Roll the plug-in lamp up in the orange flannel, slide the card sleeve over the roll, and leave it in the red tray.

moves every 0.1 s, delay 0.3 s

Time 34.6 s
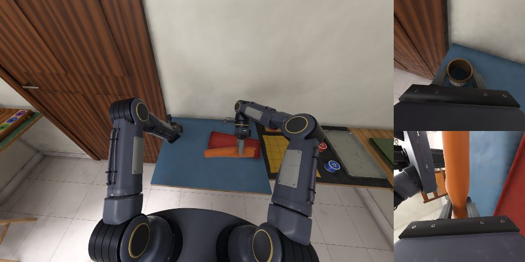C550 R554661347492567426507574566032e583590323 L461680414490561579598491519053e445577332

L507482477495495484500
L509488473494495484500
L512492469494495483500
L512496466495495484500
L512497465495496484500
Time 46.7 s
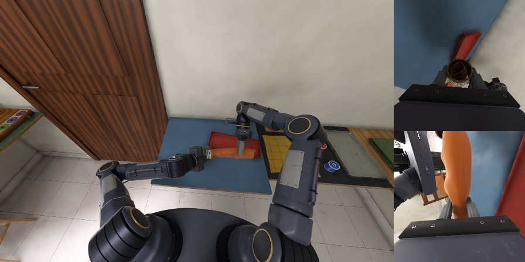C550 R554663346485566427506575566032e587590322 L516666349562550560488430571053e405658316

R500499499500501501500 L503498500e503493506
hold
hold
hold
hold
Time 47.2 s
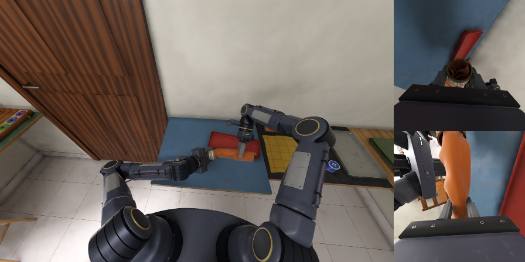C550 R554664345478566428506574567032e590590320 L519666349562549561486430570053e408656319

R499499499 L502497502
R499498500500499499500 L504495503
R500496503500497497500 L507495502500502502500
R500494505500495495500 L509496500500503503500
R500493505500494494500 L511497500501503503500
R500493504499494494500 L512498500501503502500
R500496502499496497500 L513498499
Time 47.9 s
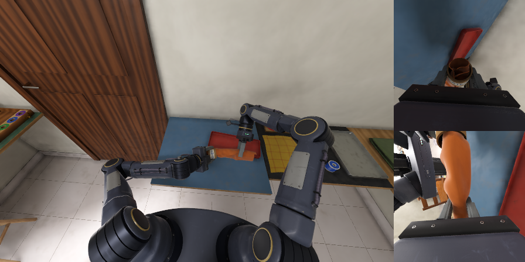C550 R554663346484567427507574567032e587590322 L522664350562551560489430571053e410653323

R500498500500498499500 L513498499
L509499499
R500499499
hold
hold
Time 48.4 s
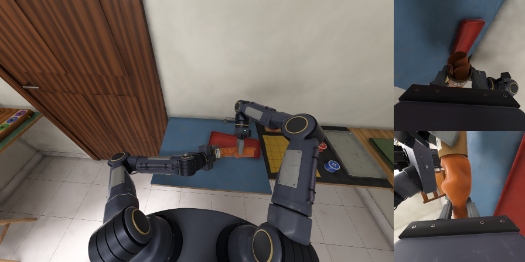C550 R554661347492567426507574567032e583590323 L528663351563552559492429570053e416651327

hold
L508498499e508493507
L516498500e516484514
L519498500500500501500
L518497500
L518497499
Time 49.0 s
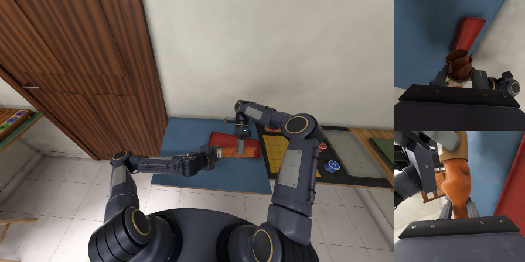C550 R554661348492567426507574567032e583590323 L531663351563551559492429570053e420648330

L517497499e517492509
L511498499e511492506
Le504497502
hold
hold
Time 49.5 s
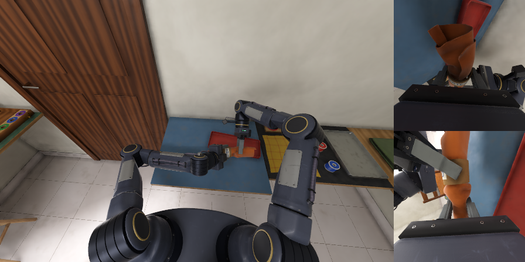C550 R554661347492567426507574567032e582590323 L541662351562552559493429570053e429644335

hold
hold
L500499499500500500527
hold
hold
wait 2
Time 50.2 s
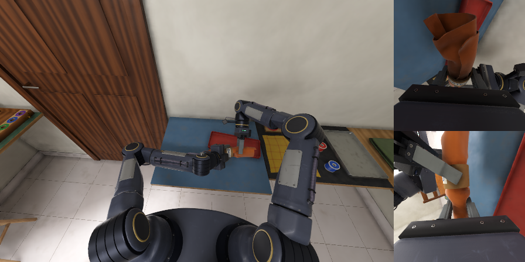C550 R554661348492567426507574567032e583590323 L541662351562552558493430571060e430644335

hold
L494495495
L485487486
L478481481
L476480483
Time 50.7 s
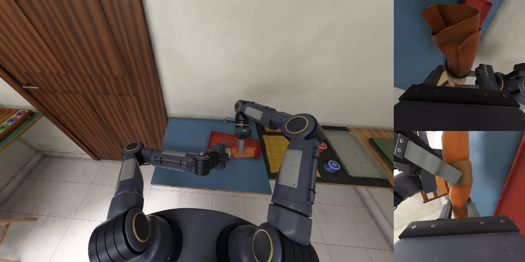C550 R554661347492567426507574567032e582590323 L540662350562552559493430571080e429644335

R503500504504501500500 L474478488
R508502513511503499500 L473476494e476487493
R512502519515504499500 L472474499e471485491
R513502522517504499500 L471473502
R513503522517504499500 L477479503
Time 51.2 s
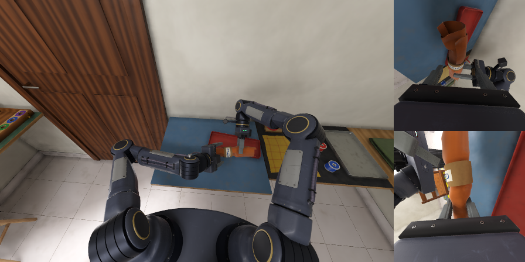C550 R556662350491572431509569572032e584588322 L527650343562552559493430571080e418637333

R514502522518504499500 L488489501
R515502522517504499500
R514501522517504499500e512493490
R513502521517504499500
R512503520517504500500
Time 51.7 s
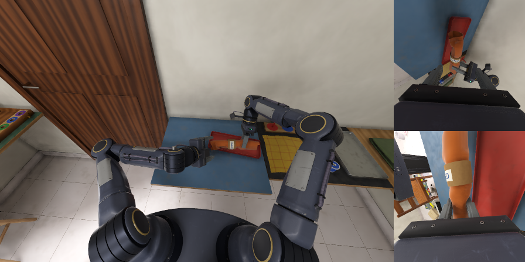C550 R563664363489590457516544588032e589582317 L518642344562552558493430571080e408630329

R511506518517504500500
R510509516516504499500
R507514513515504499500
R505519510514503499500
R503517505510502499500
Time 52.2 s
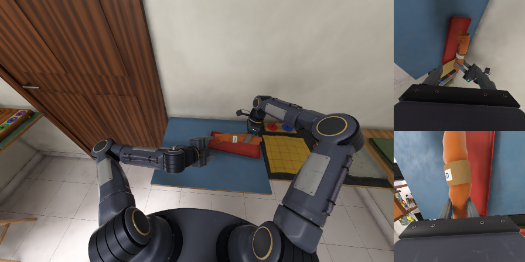C550 R570667374488599488523515596031e595578311 L518642344562552558493430571080e408630329

R501508501505501500500
hold
hold
hold
hold
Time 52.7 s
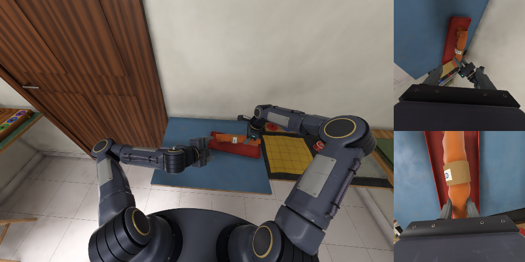C550 R571674377489599503527500596031e597578309 L518642344562552558493430571080e408630329

hold
R498498499
hold
hold
hold
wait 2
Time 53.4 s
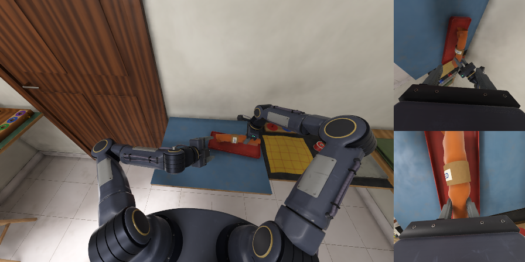C550 R571673377489599503527500596031e597577309 L518642344562552558493430571080e408630329

R499507499
R499516499
R499519498500499500500
R499518498
R499518498
R499518498500499500525
R499511499
